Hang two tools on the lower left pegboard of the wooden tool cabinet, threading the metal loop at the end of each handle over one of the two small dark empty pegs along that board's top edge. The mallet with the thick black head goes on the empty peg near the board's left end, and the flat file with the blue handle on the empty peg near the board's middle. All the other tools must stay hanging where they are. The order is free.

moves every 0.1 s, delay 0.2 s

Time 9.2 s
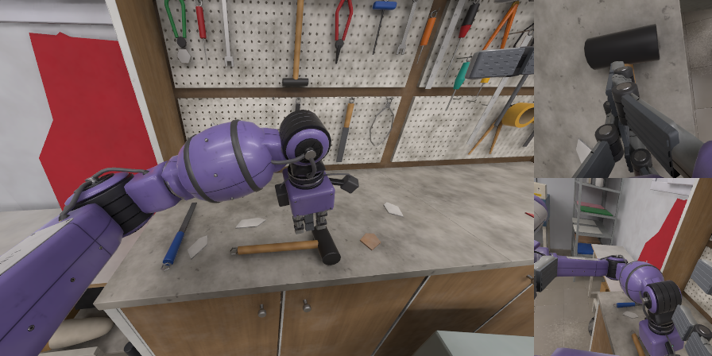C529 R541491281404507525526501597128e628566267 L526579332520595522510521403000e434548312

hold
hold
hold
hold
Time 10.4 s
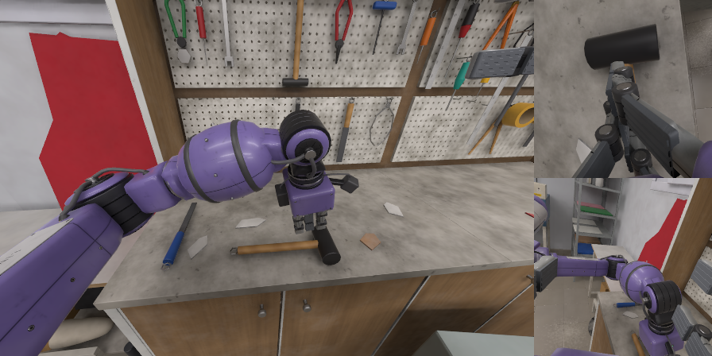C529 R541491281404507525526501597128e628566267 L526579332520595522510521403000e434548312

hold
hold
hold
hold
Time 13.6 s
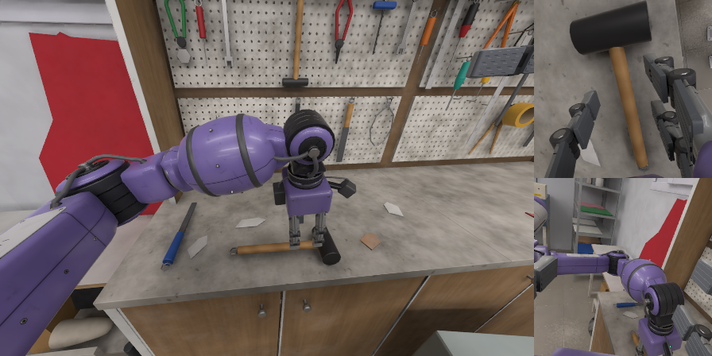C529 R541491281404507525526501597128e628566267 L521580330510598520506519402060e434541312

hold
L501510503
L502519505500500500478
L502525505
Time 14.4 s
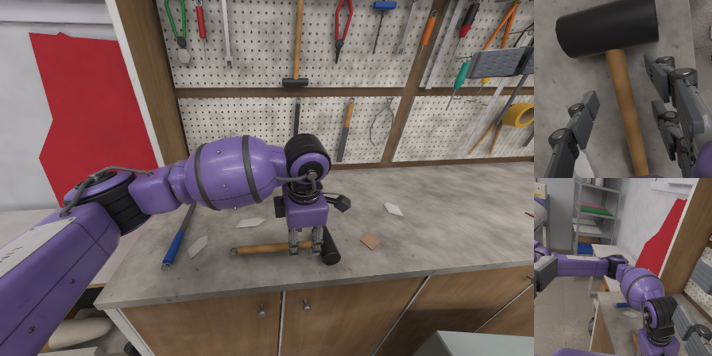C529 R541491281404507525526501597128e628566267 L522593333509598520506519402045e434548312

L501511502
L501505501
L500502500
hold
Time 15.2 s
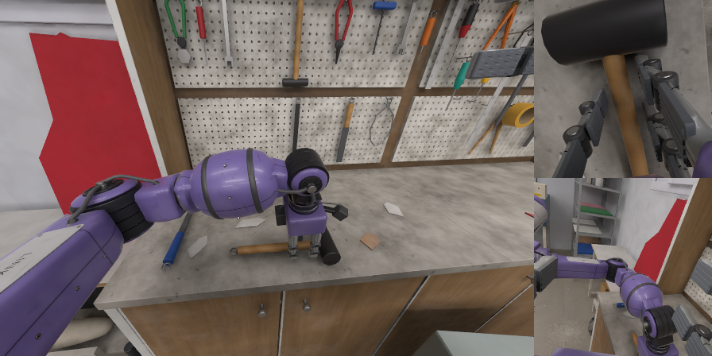C529 R541491281404507525526501597128e628566268 L522597334509598519506519402038e434551312

hold
hold
hold
L500500501500500500472
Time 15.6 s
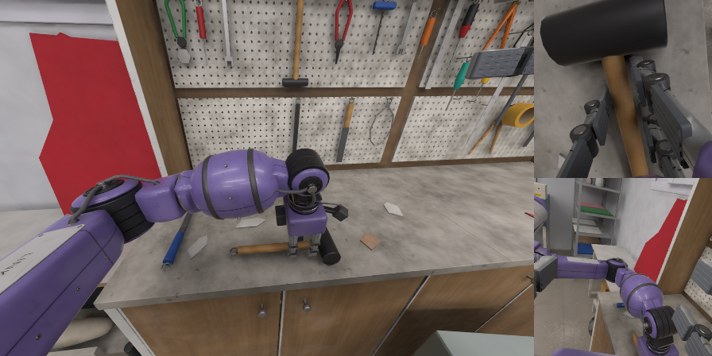C529 R541491281404507525526501597128e628566268 L522598334509598519506519402028e434551312

hold
L500500500
hold
L500496500
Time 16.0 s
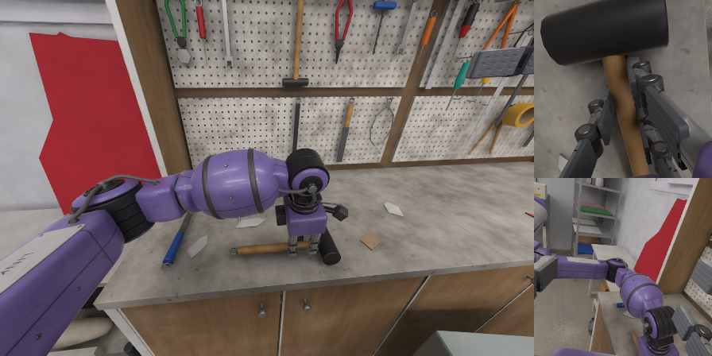C529 R541491281404507525526501597128e628566267 L522598334509598519506519402021e435551312

L500488500
L500478500
L500471500
L500467499
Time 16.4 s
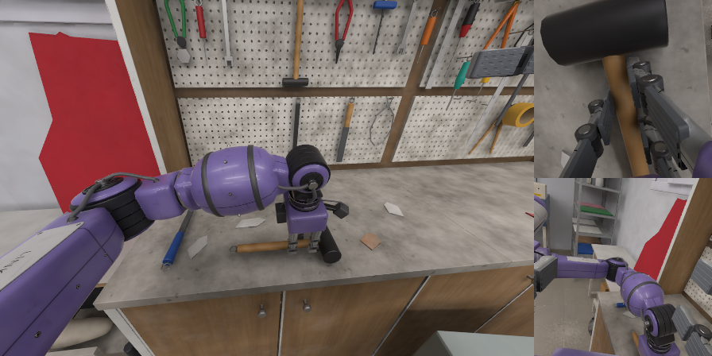C529 R541491281404507525526501597128e628566267 L522593334509598519506519402021e435548312

L501467500
L500475500
L500488500
hold
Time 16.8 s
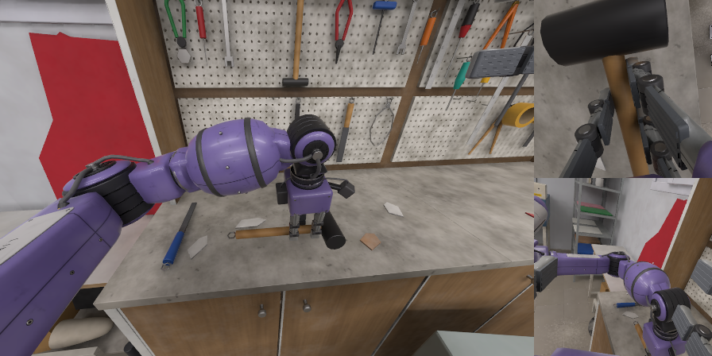C529 R541491281404507525526501597128e628566267 L522581334509598519506519402021e436541312

hold
L490494506502506499500
L479489512503511499500
L471486517504514500500
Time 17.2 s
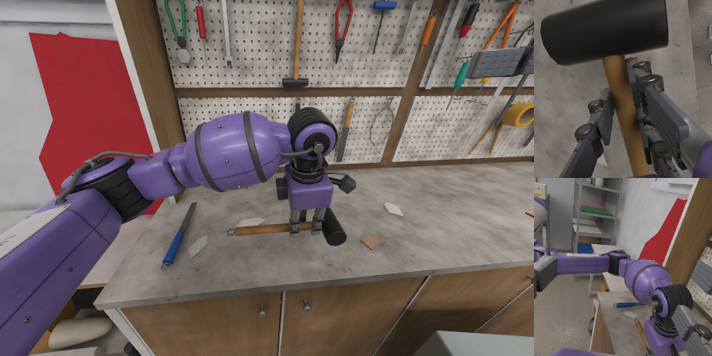C529 R541491281404507525526501597128e627566267 L519579336510597521500521402021e434540312

L468487519505515501500
L468487520506515501500
L469487520507516501500
L469488520509516502500
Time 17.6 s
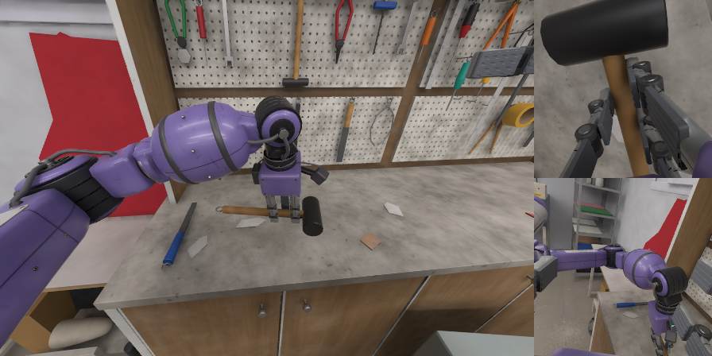C529 R541491281404507525526501597128e628566267 L508574343514596524480527406021e421539308

L470489520510515502500
L471490519510515502500
L472491519510515502500
L474492519510515502500
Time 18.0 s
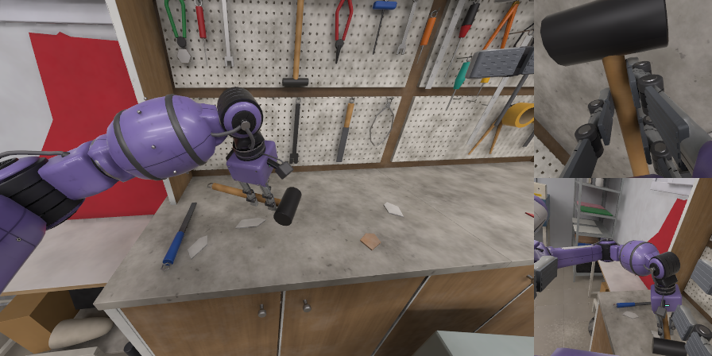C529 R541491281404507525525501597128e628566267 L493569353518592535455540420021e408538303

L475493519511514503500
L475493518512513503500
L475495518512513502500
L476495519513513502500
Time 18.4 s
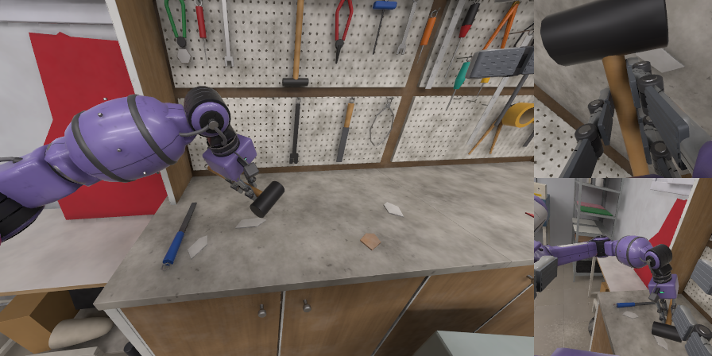C529 R541491281404507525526501597128e628566267 L484567360523587544439548437021e398538296

L476495519514512503500
L477495518514512503500
L478496518514512503500
L478496519514511503500
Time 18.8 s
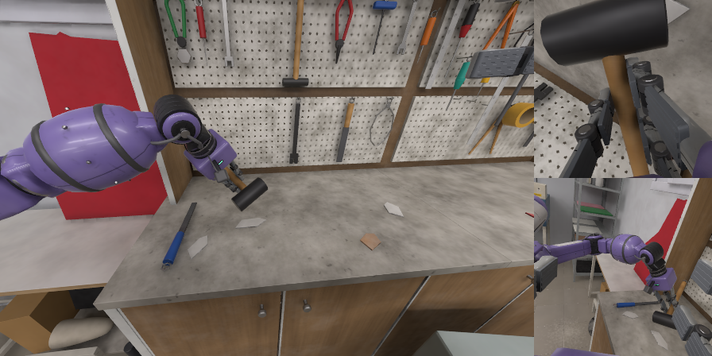C529 R541491281404507525526501597128e628566267 L473565369529578556427556461021e388541288

L479497520514510504500
L480497520515509504500
L480497521516509504500
L480497521516508504500
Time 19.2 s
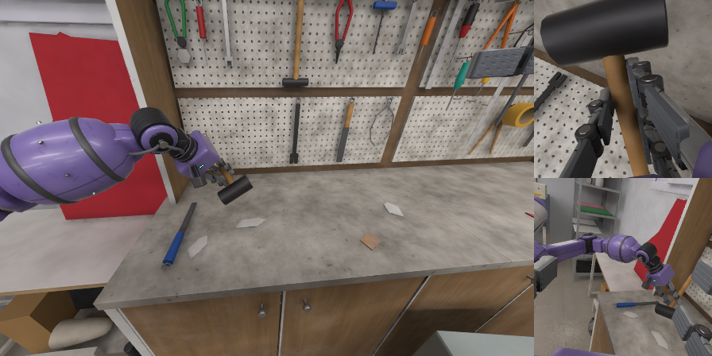C529 R541491281404507525526501597128e628566267 L463564379535564568418557489021e382544281

L480498522516507504500
L481498523516506505500
L481498523516505506500
L482498524517504507500
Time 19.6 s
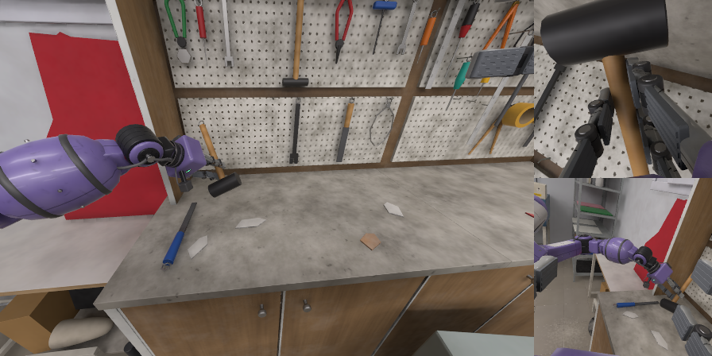C529 R541491281404507525526501597128e628566267 L456564388539550577415551509021e378547277

L482498525517502507500
L483498526516501507500
L484497526516499508500
L485497527516497509500
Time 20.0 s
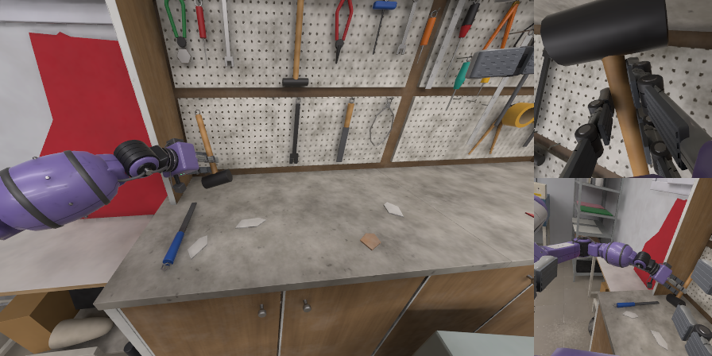C529 R541491281404507525526501597128e628566267 L447563399538534586411537525021e378552276

L486496528515496509500
L487496527513494509500
L489496526512493509500
L491495523511492508500
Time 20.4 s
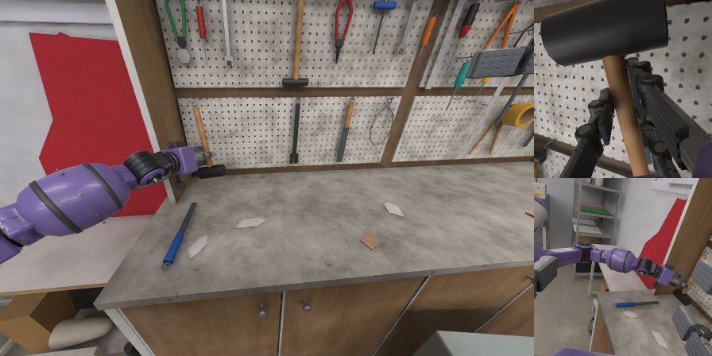C529 R541491281404507526526501597128e628566267 L441562411529518594405518526021e383561280

L493495519509492507500e520526512
L495495515506493506500e520525510
L496497512504494504500e519522508
L498497507503497502500e513514505
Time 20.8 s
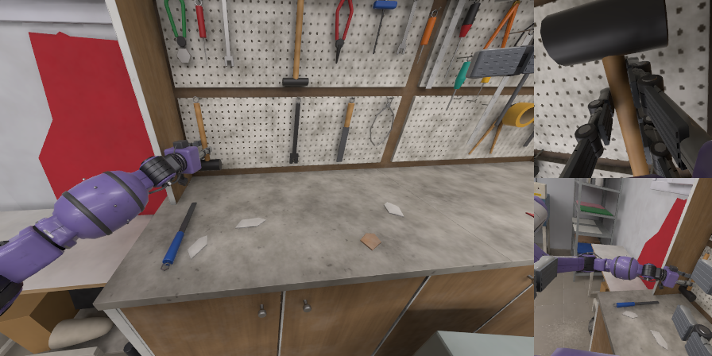C529 R541490281404507525526501597128e628566267 L437560420518508598402503517021e391571284

hold
hold
hold
hold
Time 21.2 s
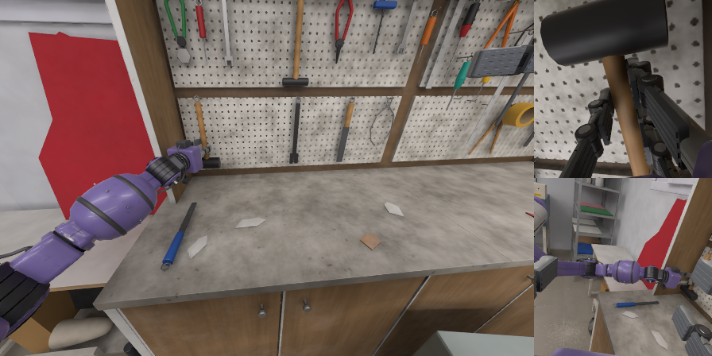C529 R541490281404507525526501597128e628566267 L437560422515506599401501515021e394575286

hold
L500498504
L500498509
L500498510
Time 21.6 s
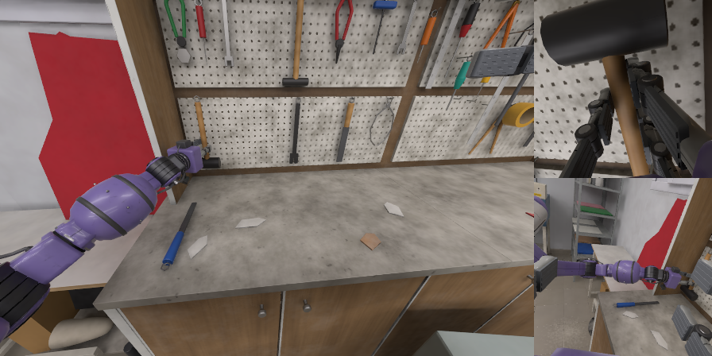C529 R541490281404507525526501597128e628566267 L437560423515506599401501515021e395574286

L500499510
L500500510
L499500510
L499500509
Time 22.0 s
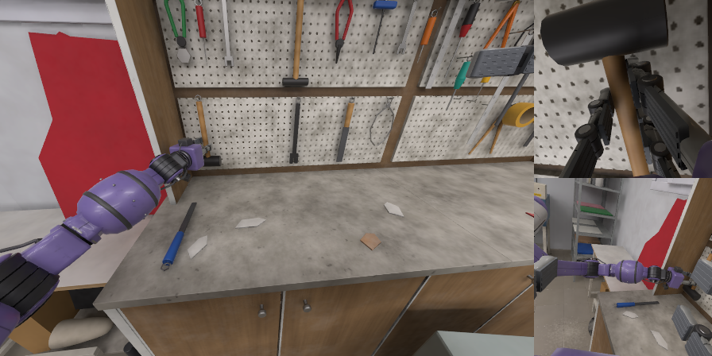C529 R541490281404507525526501597128e628566267 L437560428515506599401501515021e397572289

L499501509
L499503507
L500505504
L500505501
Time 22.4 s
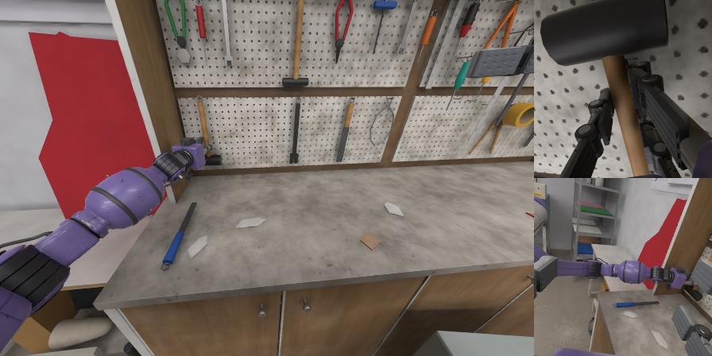C529 R541491281404507525526501597128e628566267 L436562432515506599401501515021e400571292

hold
hold
hold
hold
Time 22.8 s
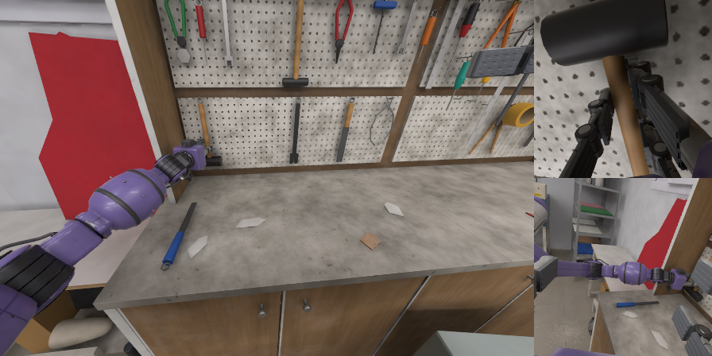C529 R541490281404507525526501597128e628566267 L436563432515506599401501515021e400572292

hold
hold
L500498500
hold
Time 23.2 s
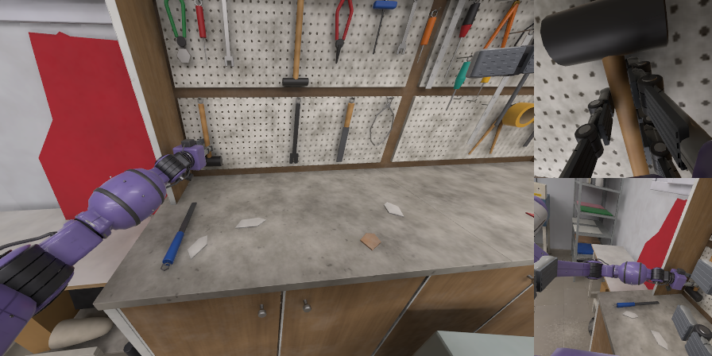C529 R541490281404507525526501597128e628566267 L436563432515506599401501515021e400572292

hold
L500499499
hold
L500499499500500500524
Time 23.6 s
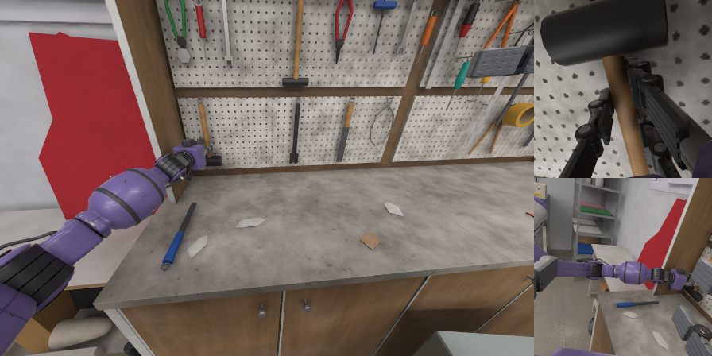C529 R541490281404507525526501597128e628566267 L436562432515506599401501515021e400572292

hold
hold
hold
hold
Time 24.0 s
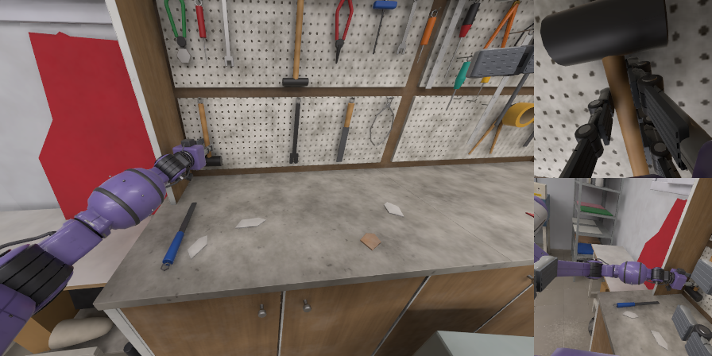C529 R541490281404507525526501597128e628566267 L436562432515507599401501515021e400571292

hold
hold
hold
L499501496
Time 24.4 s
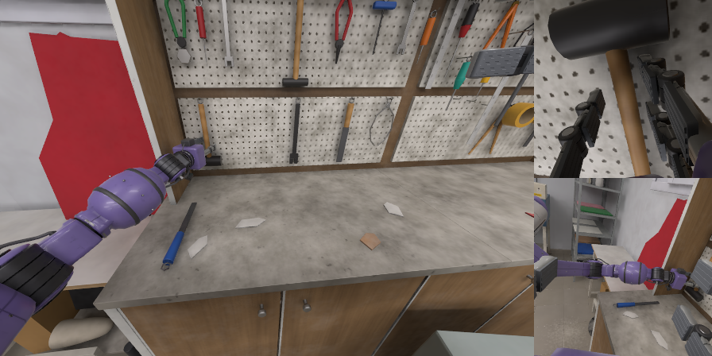C529 R541491281404507525526501597128e628566267 L436562432515506599401501515045e400571292

L498500488
L497499480
L497499475e487515482
L496500472e488519480
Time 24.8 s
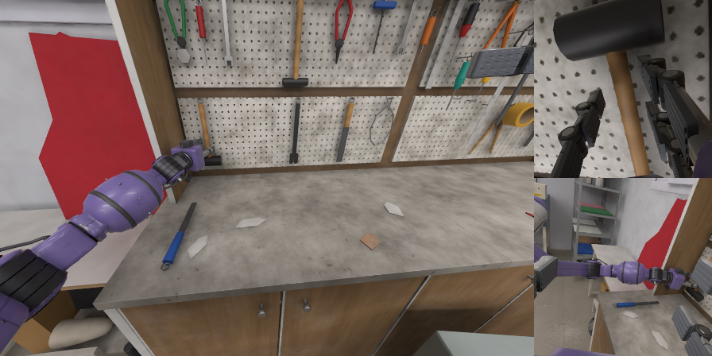C529 R541491281404507525525501597128e628566267 L435562426515506599401501515045e397573289

L496500470
L495499471
L496499475
L498499483
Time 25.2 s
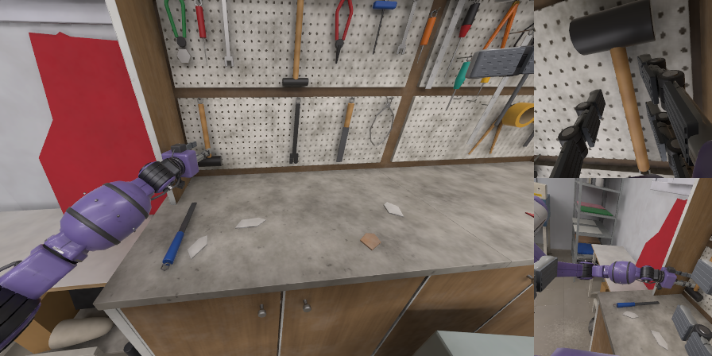C529 R541491281404507525525501597128e628566267 L433562413515507599401501515045e390580279

L499500492
hold
hold
hold
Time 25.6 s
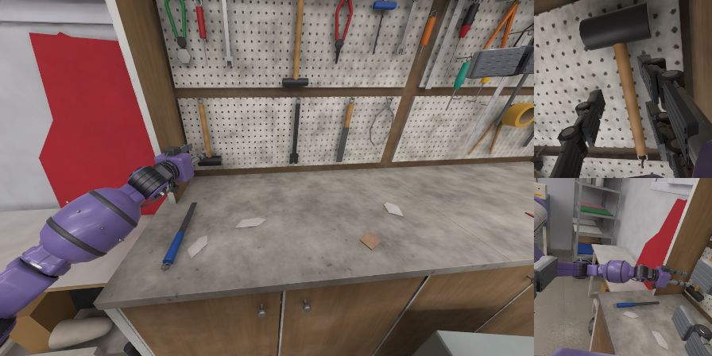C529 R541491281404507525525501597128e628566267 L433562410515506599401501515045e388581276

hold
hold
L500500501
hold
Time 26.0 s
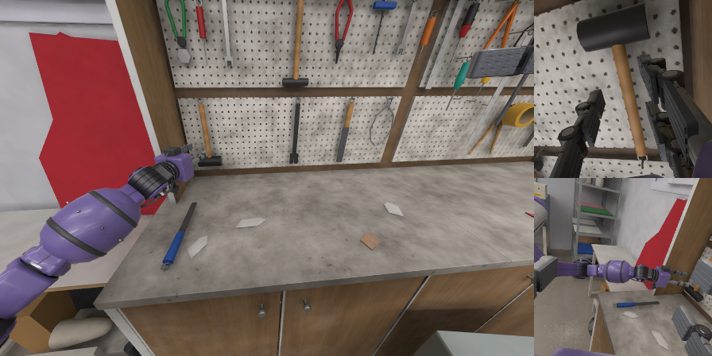C529 R541491281404507525526501597128e628566267 L433562410515506599401501515045e388581276

hold
hold
hold
hold
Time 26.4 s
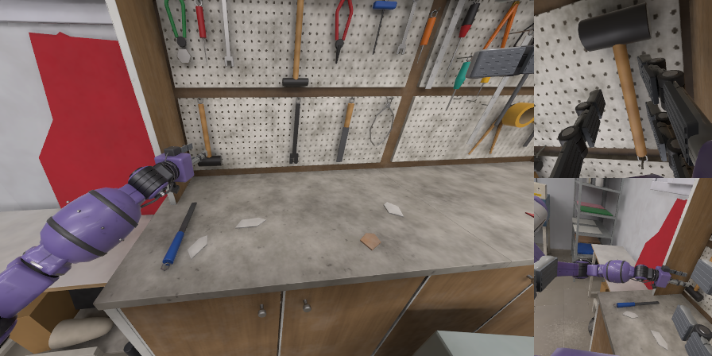C529 R541491281404507525526501597128e628566267 L433562410515506599401501515045e388581276

L504503493497503500515
L507506485494507500500
L508506478491509501500
L509507475489510501500
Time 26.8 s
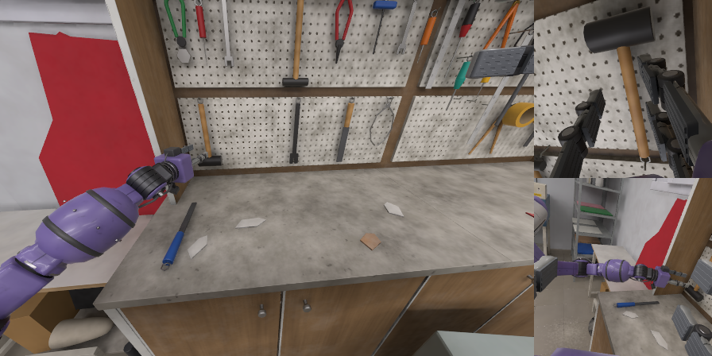C529 R541491281404507525525501597128e628566267 L435564406521512597402502521046e384577274

L510506472486509501500
L509507470484508502500
L507506469483507503500
L506505470482506504500
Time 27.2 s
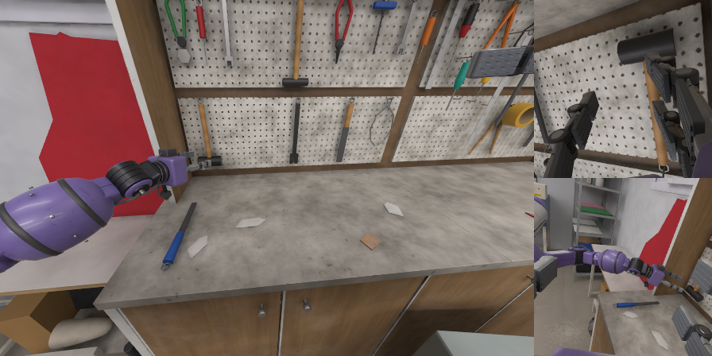C529 R541491281404507525525501597128e628566267 L438566395531529590405504531060e374560269

L505503471481503504500
L503502472481501504500
L502502474482500505500
L501501475482499505500
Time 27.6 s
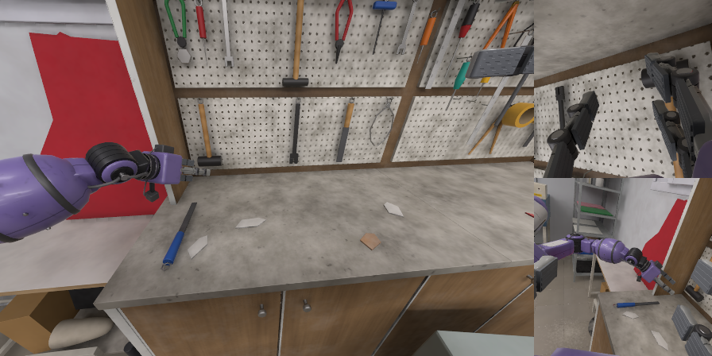C529 R541491281404507525525501597128e628566267 L440568381532556576406508533060e371546266

L500500475482497505500
L499500476482496505500
L498500477482495505500
L498501478483495505500
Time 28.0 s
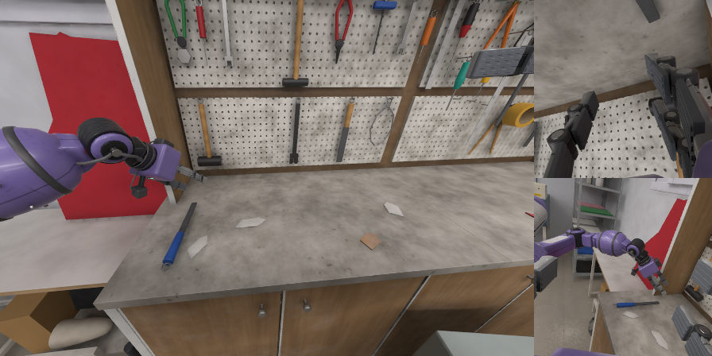C529 R541491281404507525525501597128e628566267 L440569371525574562404509528060e373540269

L497501478483494505500
L497502478483493505500
L497503478484492505500
L497504477484492506500
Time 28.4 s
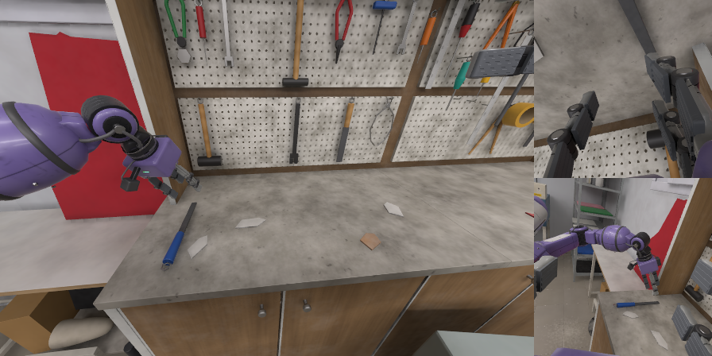C529 R541491281404507525526501597128e628566267 L439569362515589543402508517060e376536273

L497505476484491506500
L498507475484491506500
L497509475486491506500
L498510475488492506500
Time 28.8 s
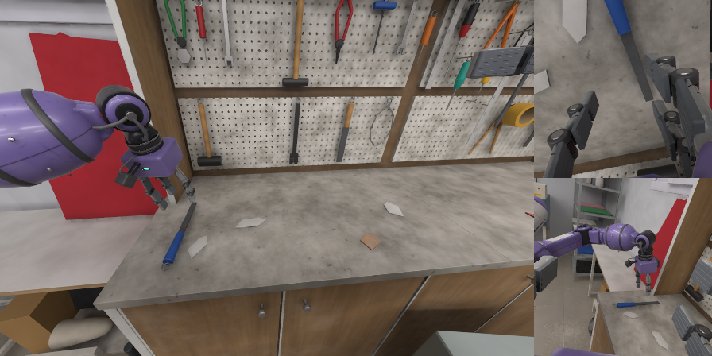C529 R541491281404507525526501597128e628566267 L437572351502597522400502502060e379534278

L500513476490493505500
L500513479492494505500
L500508488495497503500
hold
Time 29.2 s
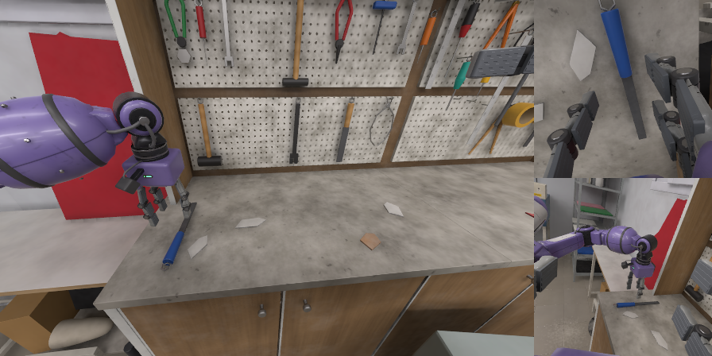C529 R541491281404507525526501597128e628566267 L437577340492599506401493491060e381534280

hold
L500500500
L500502500
L499511500
